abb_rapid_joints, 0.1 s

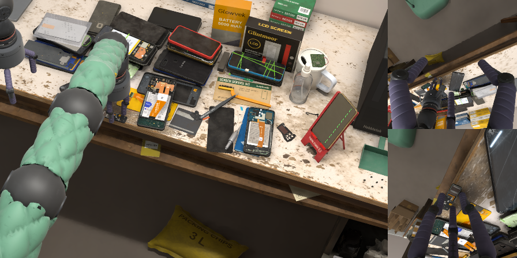R joints -2 74 9 40 -23 60 44, 715 -121 774, 0 0 -100, 50 87 0, 33. L joints -15 34 14 84 -24 56 30, 566 65 972, 0 0 -100, 0 100 0, 102. Torso joints 212. Camera -256 -566 2125, 59 14 -80, 31 -95 7
T_ROB_R: MoveAbsJ [-1.8,73.9,8.5,40.3,-23.2,59.9,44.0], vmax, fine, tool0;
T_ROB_R: g_MoveTo 33.1;
T_ROB_L: MoveAbsJ [-15.0,33.5,14.4,84.1,-23.8,55.6,29.8], vmax, fine, tool0;
T_ROB_L: g_MoveTo 102.0;
Set_torso [212.5];

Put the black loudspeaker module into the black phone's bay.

T_ROB_R: g_MoveTo 31.1;
